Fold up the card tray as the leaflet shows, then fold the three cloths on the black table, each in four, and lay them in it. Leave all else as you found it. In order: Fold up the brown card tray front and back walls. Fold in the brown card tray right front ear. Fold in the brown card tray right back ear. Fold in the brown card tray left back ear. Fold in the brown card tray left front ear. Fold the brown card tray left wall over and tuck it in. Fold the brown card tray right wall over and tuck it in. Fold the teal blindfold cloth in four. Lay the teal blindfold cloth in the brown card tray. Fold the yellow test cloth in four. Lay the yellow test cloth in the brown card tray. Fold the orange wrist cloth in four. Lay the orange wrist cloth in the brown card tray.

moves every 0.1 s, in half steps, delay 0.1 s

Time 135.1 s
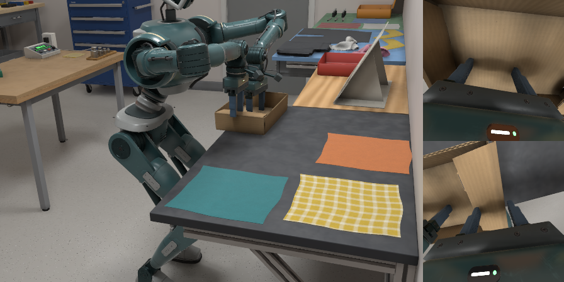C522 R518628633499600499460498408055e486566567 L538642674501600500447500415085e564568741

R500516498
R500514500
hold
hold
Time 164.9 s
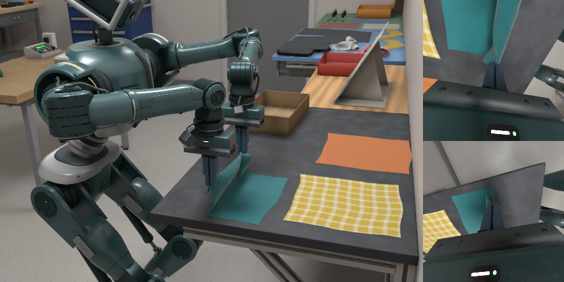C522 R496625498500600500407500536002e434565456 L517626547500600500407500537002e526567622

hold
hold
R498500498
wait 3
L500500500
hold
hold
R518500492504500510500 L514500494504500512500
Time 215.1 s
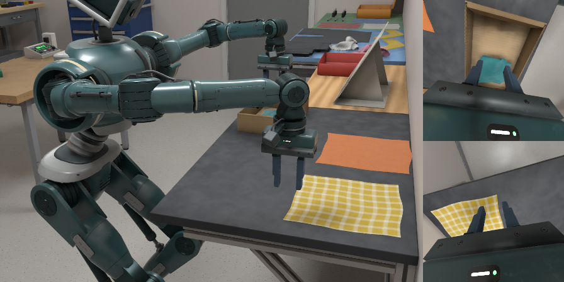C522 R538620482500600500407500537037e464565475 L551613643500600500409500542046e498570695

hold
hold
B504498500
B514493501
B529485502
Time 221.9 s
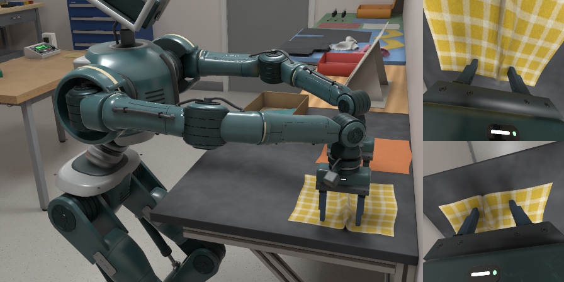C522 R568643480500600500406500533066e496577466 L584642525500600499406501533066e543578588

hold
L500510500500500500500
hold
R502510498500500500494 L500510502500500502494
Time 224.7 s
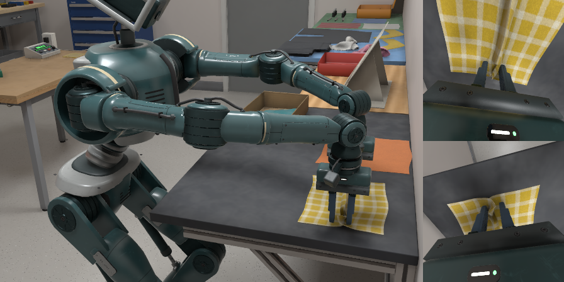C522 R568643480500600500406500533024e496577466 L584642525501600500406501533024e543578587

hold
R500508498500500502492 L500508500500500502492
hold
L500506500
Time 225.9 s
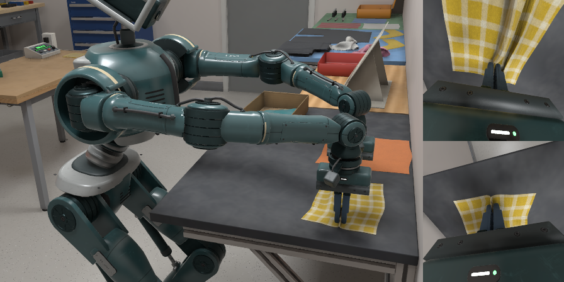C522 R568643480501600500406501533003e496576466 L584642525500600500406500533004e543578587

R498506498500500502500
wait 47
R500504498 L500504502
L500502502
R498502498
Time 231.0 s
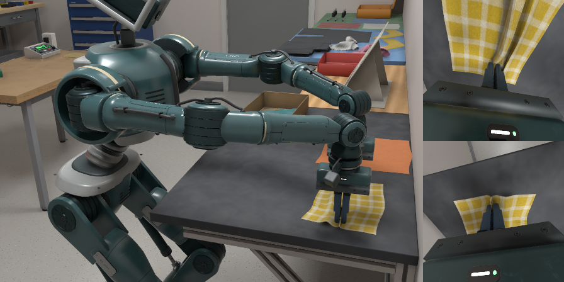C522 R568643480500600500406500533003e496577466 L584642525500600500406500533004e543578587

hold
hold
hold
R500494498 L500492502
R500484498 L500482502
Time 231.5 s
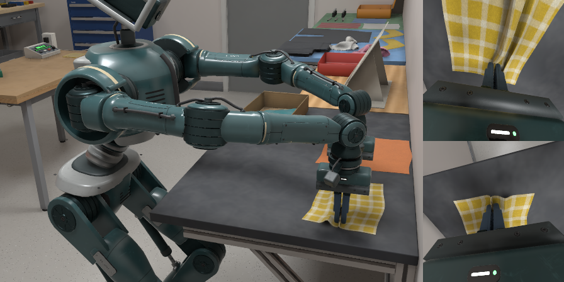C522 R568642480500600500406500533003e496576466 L584642525500600500406500533003e543578587

R500470498 L502470500
R500460498 L502460500
R500452500 L500454500
R498450502 L498450502500500498500
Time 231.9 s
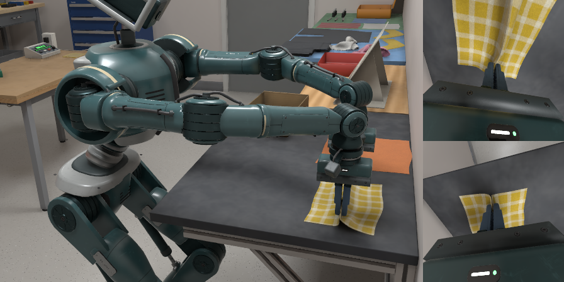C522 R568636480500600500406500533003e495574465 L584635525500600500406500533003e543575588

R496448502498500494500 L496448502498500494500e502462518
R492450502496500488500 L494448502496500488500
R490450504492500482500 L488452504494500482500
R484456506490500476500 L484456506490500476500
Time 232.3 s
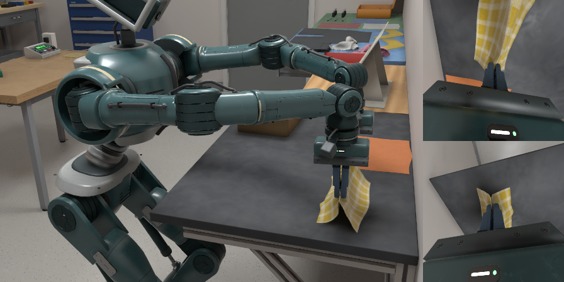C522 R567625480506600498406506533003e493568462 L583624525506600498406506533003e544568592

R476464508490500472500 L476464510490500472500
R466470510490500470500e450464454 L468470512488500470500
R460480514488500470500 L460478514488500470500
R460486516490500472500 L460486516488500472500e494468552
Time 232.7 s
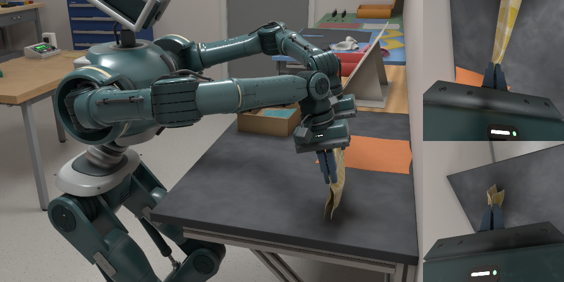C522 R562617482526596490409528532003e483560453 L578617528527596490409528531003e545561605

R474494512494500482500 L472494510494500482500
R490498504
hold
hold
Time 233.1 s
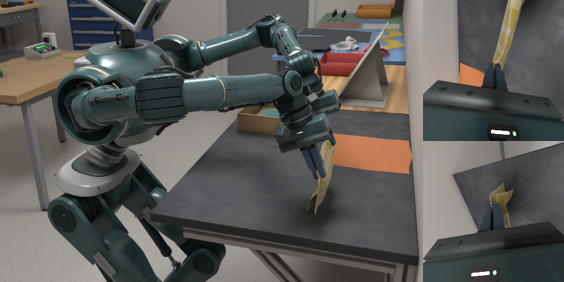C522 R557616484537592486413539530003e477557448 L573616529537592486413540530003e544556611

hold
hold
R500502502
hold
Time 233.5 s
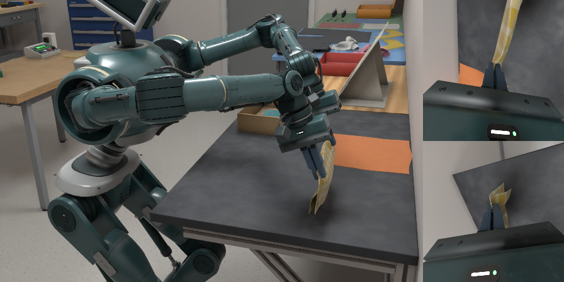C522 R557616484536592486413539530003e477557448 L573616529537592486413539530003e544556611

hold
hold
hold
hold
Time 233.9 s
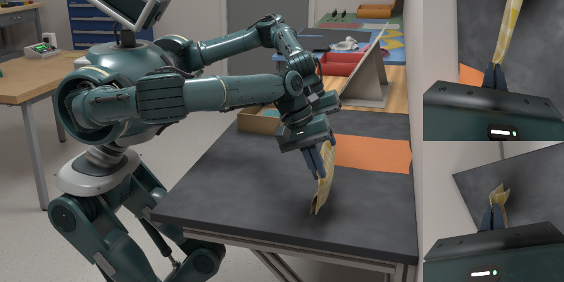C522 R557616484536592486413539530003e477557448 L573616529537592486413539530003e544556611

hold
hold
hold
hold
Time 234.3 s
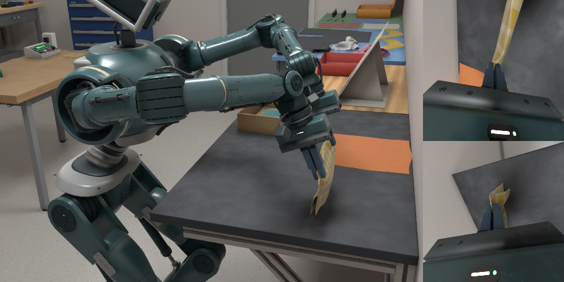C522 R557616484536592486413539530003e477557448 L573616529537592486413539530003e544556611

hold
hold
hold
hold
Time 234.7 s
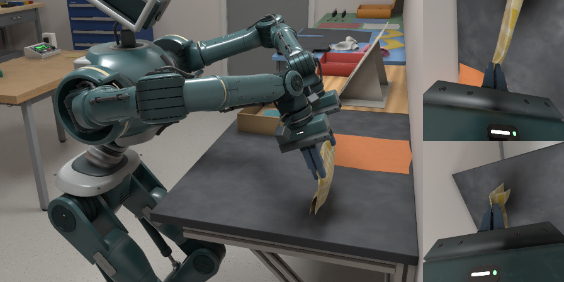C522 R557616484536592486413539530003e477557448 L573616529537592486413539530003e544556611

R498512500494500486500 L498512502494500488500
R496524502490500474500 L496524504490500474500
R488532504488500470500 L490532504488500468500
R484536506488500470500 L482536504488500470500
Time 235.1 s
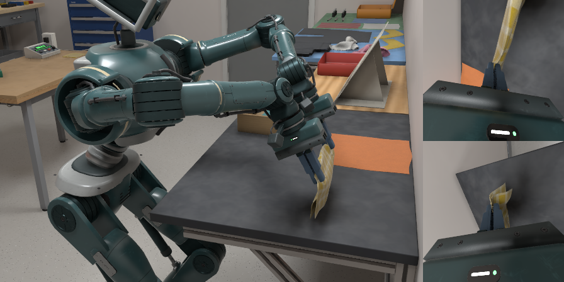C522 R557620485547586481418550528003e476558447 L573619530547586482418551528003e544557613

R476540510490500472500 L474540510490500474500
R466542514492500476500 L466542512492500478500
R462540514496500486500 L462540514494500486500
R460538514e498516494 L460538514
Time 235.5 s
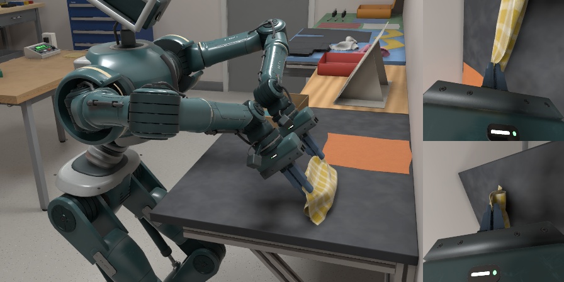C522 R551628487562575476429566524003e474562444 L567627532562575476429566524003e545560615

R460538516e500514498 L460538516e504514494
R462536516e502516498 L460536516e504514494
R462534514e502518498 L462534514e504514494
R466530512e502518498 L466530514
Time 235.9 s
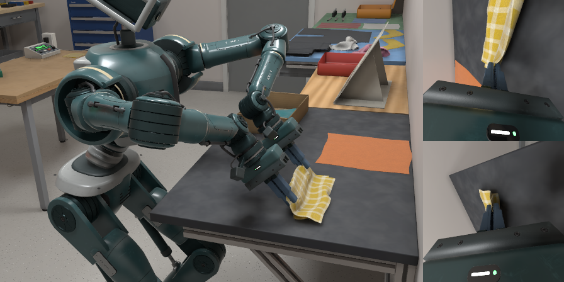C522 R542636490562574476429567524003e474566443 L558635535562574476430567523003e546564614

R470522510e500514496 L470522512
R476516508e502510500 L476516510
R484508506 L486508506
hold
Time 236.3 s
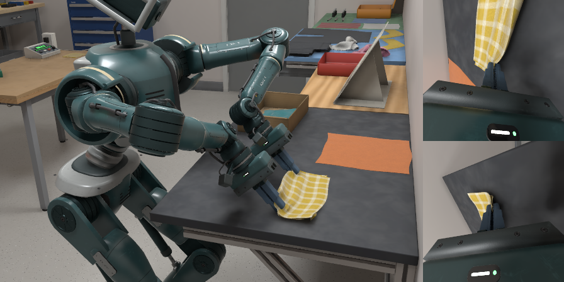C522 R536640492562575476429567524003e474569443 L553639538562574476430567524003e546566613

L500500500
hold
R502500500500500500509 L500500500500500500509
R500498500 L498498500
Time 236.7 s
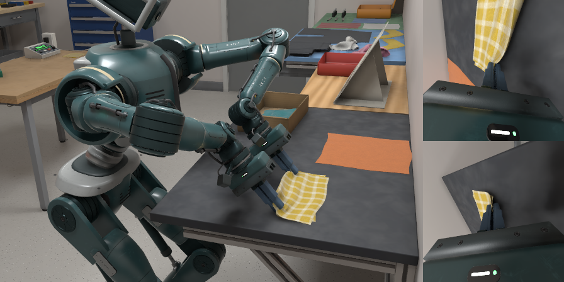C522 R536640493562575475429567524004e475570443 L552640538562574476429567524003e547567613

R496494502500500500516 L496494502500500500518
R490490504 L492490504
R484492506500500500510 L486488506500500500509
R480492506502500502500 L480490508502500504500
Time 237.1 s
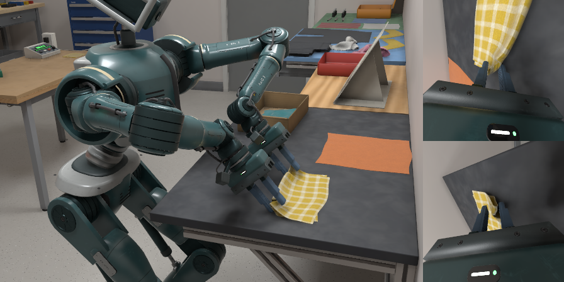C522 R535639493562574476429567524028e474569443 L551638538562574476430567524028e546566613

R476494508502500508500 L476494508502500508500
R472492510504500512500 L472494510504500510500
R468490512504500514500 L468490512506500512500
R466484512506500516500 L468484512506500516500
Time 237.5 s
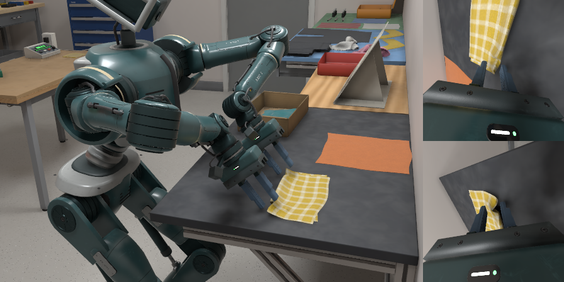C522 R530637495557579477426562525030e473568442 L546637540558578477426562525030e546565614

R468476512508500520506 L468476512508500522506
R472466510510500526500 L474464512510500526500
R478454508510500530508e482458498 L478454510512500528504
R488448504510500532500e484460500 L488450504512500530500
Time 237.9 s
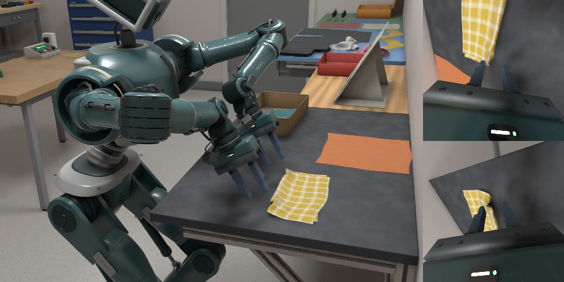C522 R523631498544588483417547529040e470563441 L539630543544588483417548529040e545561617

R496452502510500530500e488470500 L496452500512500530500
R498470500508500518500e494484504 L500470500506500520500
L498488500502500508500
hold
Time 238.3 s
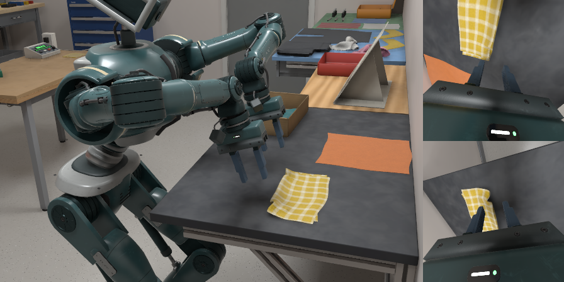C522 R522623498529595489410531531040e468556442 L538622543529595488410531531040e544556620

R500502500
R504502498500500502507 L502502500500498500508
R520498484502500506500 L506504494498486504500
R536496468504502510510 L512504488498472508510e502498482
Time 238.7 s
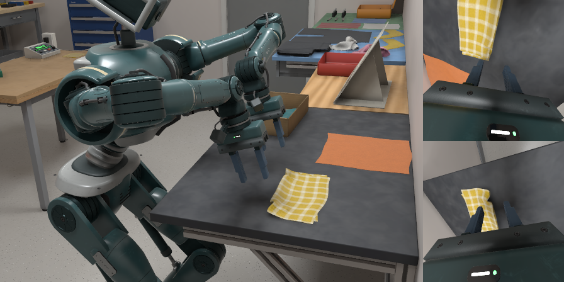C522 R523623498528595489410530531047e468556442 L538622543528595489410530530048e544556620

R544494458504502510500 L514504484498466510500e502498478
R544494456504502510507 L514504484496464510507e502502480
R546494458504502512500 L514504484496464510500
R546494458504502512507 L514502482496466510508
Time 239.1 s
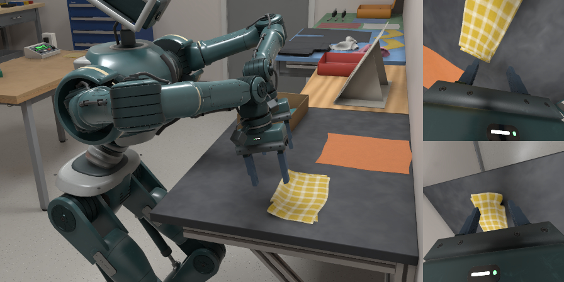C522 R532622489520598492408522533062e467558441 L541623540524597493403524505061e544556616

R546494458504500510500 L514504482496466510500
R546492458504500510507 L514504484496464510507
R546492458504502510500 L514504484496464510500
R546492458504502510507 L514504482496464510507
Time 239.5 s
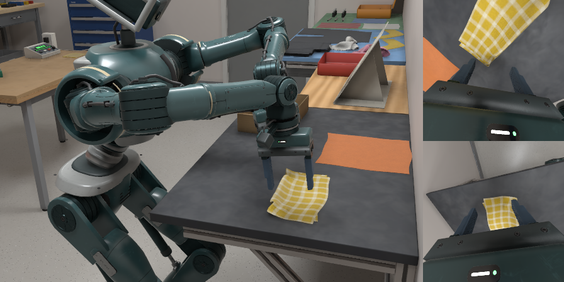C522 R541620480512599495407513534076e471559443 L544624536518598496404516479076e545558612

R544494458504502510500 L514504482496466510500
R546492458504502512507 L514502484496466510507
R548494458504502512500 L514502484496466510500
R544494462504500510500 L512504482496466510504e500504484
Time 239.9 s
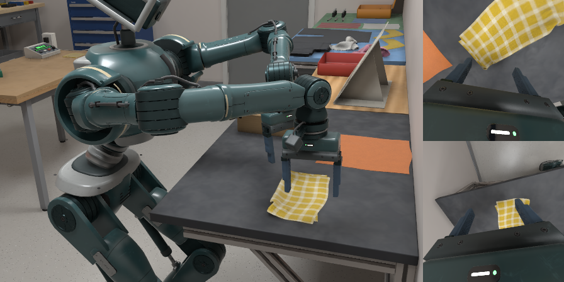C522 R551619471503600498407504536090e477561447 L547624533511599497411508455090e545560609

R526496476 L510508476498466506500e498500474
L508512472500464504503
L506514470500466504500
L506514470500466506504
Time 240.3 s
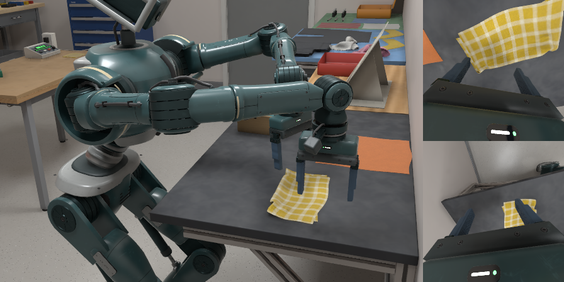C522 R555618467500600500407500536090e482563451 L549626527507600498425504434097e545561604

L506514470500466506500
L506514468500466504503
L508514470500466504500
L508514470500466504504
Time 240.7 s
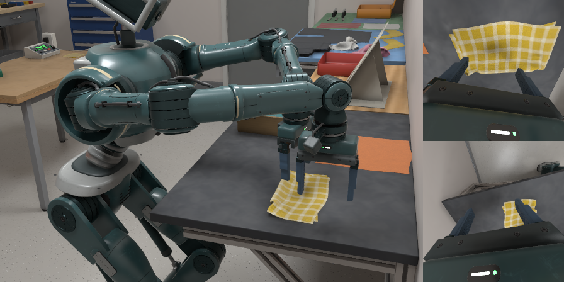C522 R555618466500600500407500536090e482563451 L550629521503600499444501417104e544564596

L506516470500466504500
L504514470500468504500e492508466
L504508480500480502500e494502478
Le498500492
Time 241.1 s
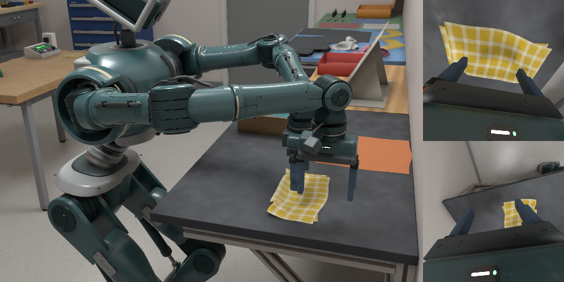C522 R555618466500600500407500536090e482563451 L551632515500600500465500406108e543567589

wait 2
L500500500500500500500
hold
R502498498
hold
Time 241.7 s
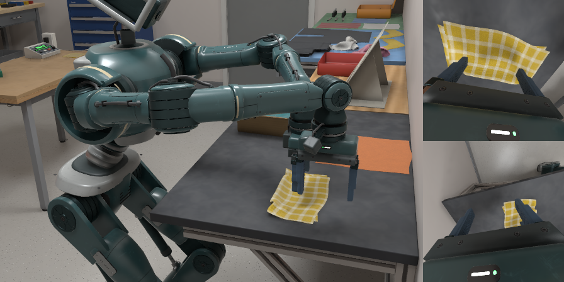C522 R555618466500600500407500536090e482562451 L552632514500600500466500406108e543567588

hold
hold
L494530498
L490558494
L492554496
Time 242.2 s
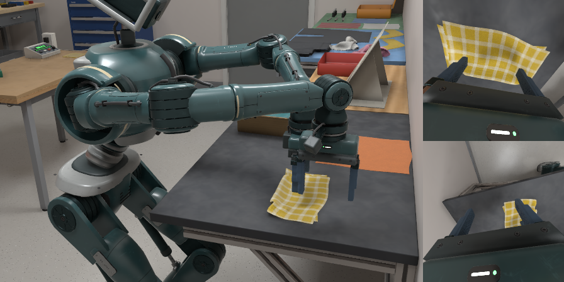C522 R555618466500600500407500536090e482562451 L551634514500600500466500406108e543568588

L498530498
L500516500
L500514500
L500514500
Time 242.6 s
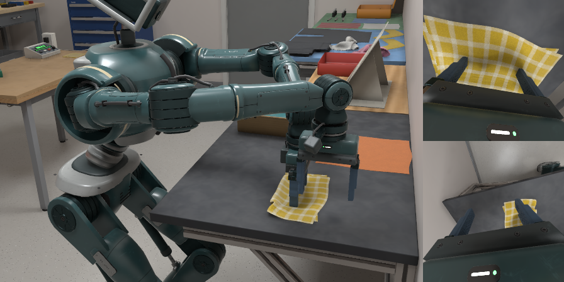C522 R555618466500600500407500536090e482562451 L550642513500600500466500406108e543572587

hold
hold
L500514500500500502492
L500516500
hold
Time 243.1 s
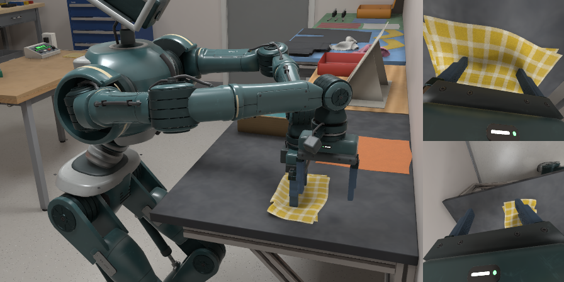C522 R555618466500600500407500536090e482562451 L550642513500600500466500406104e543572587

hold
L500516500500500500494
hold
hold
